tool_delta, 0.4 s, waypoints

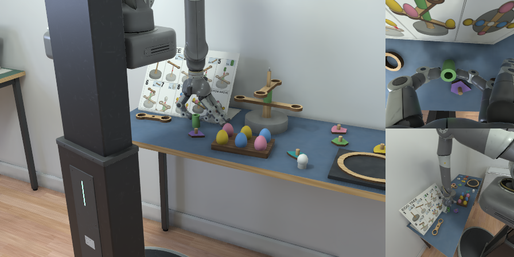R 9 634 1573, 0 100 0, 90 0 -44, 29, tips 0 -30 158, 30 120 161, 0 22 160, -30 124 158. Base. Camera 668, 0 39 92, 100 1 0

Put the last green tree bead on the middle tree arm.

R500500496500500500483t500506498i500489508m500492497r500487511 B500500500
